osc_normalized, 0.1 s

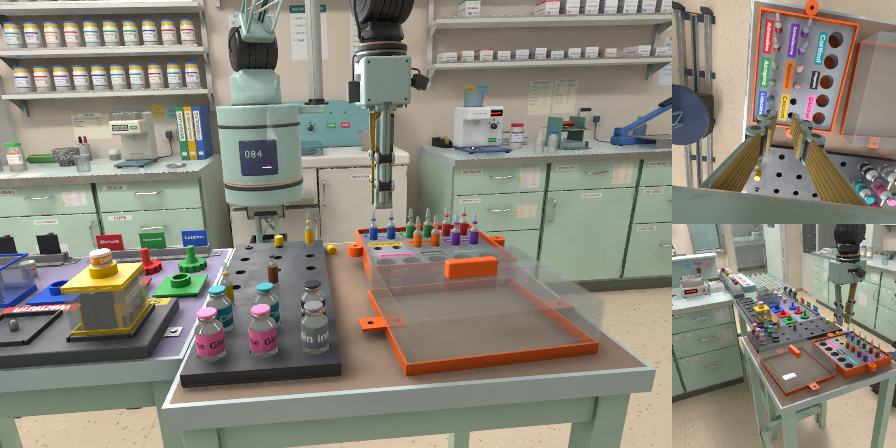R 801 289 130, 1 0 -100, 100 -1 1, 27. Base. Camera 1572 137 306, -96 8 -29, 9 100 -3

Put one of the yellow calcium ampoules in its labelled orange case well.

[-0.050, -0.138, -0.006, 0.000, 0.000, 0.000, 0.69, 0.000, 0.000, 0.000]
